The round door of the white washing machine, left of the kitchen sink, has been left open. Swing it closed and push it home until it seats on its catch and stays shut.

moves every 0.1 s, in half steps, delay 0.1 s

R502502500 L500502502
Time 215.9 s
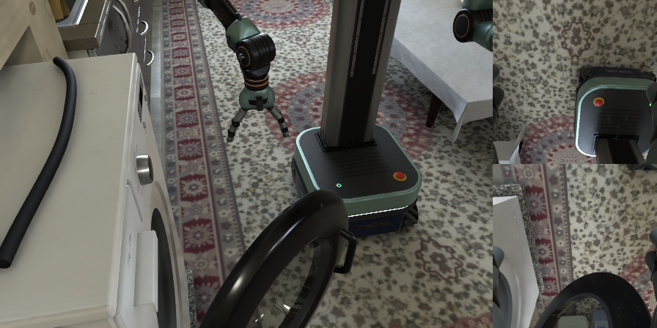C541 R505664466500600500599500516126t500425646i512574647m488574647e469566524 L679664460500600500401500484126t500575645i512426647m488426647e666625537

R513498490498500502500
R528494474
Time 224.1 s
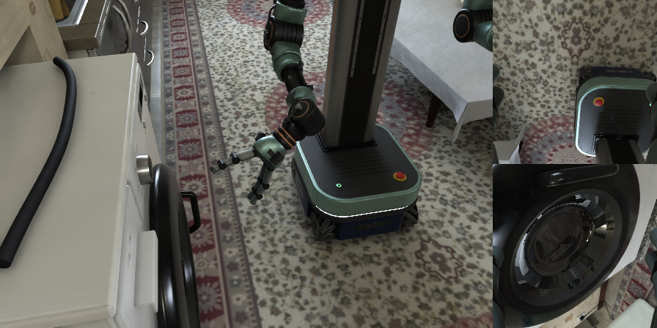C541 R492673429425557466557581512126t500425646i512574647m488574647e525623525 L679664460500600500401500484126t500575645i512426647m488426647e666625536

R528496512 L500502502
hold
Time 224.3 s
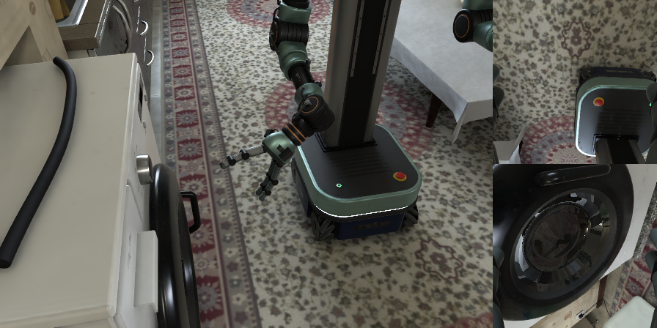C541 R496672431425557467557581512126t500425646i512574647m488574647e529624527 L679664460500600500401500484126t500575645i512426647m488426647e666625536

hold
hold
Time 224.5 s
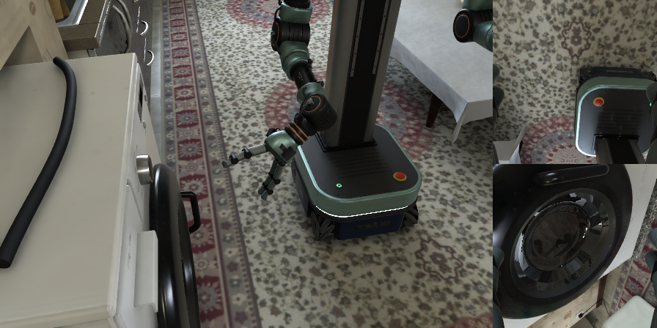C541 R497672431425557467557581512126t500425646i512574647m488574647e530625528 L679664460500600500401500484126t500575645i512426647m488426647e666625537

R500500500
hold
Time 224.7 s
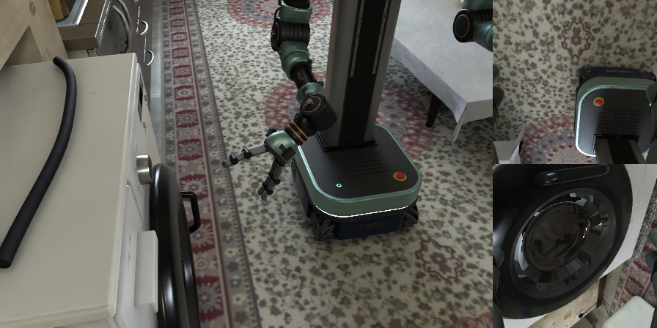C541 R497672431425557467557581512126t500425646i512574647m488574647e530625528 L679664460500600500401500484126t500575645i512426647m488426647e666625537

hold
hold
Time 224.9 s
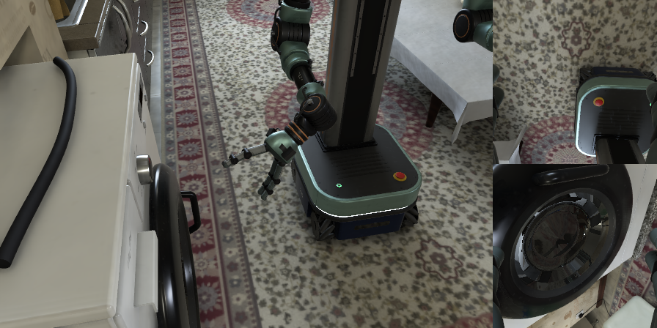C541 R497672431425557467557581512126t500425646i512574647m488574647e530625528 L679664460500600500401500484126t500575645i512426647m488426647e666625537

hold
hold
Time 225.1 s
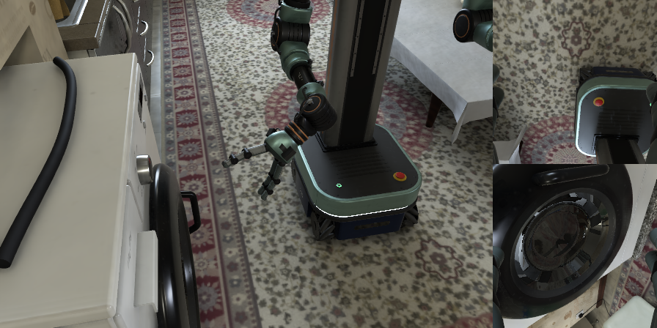C541 R497672431425557467557581512126t500425646i512574647m488574647e530625528 L679664460500600500401500484126t500575645i512426647m488426647e666625537

done
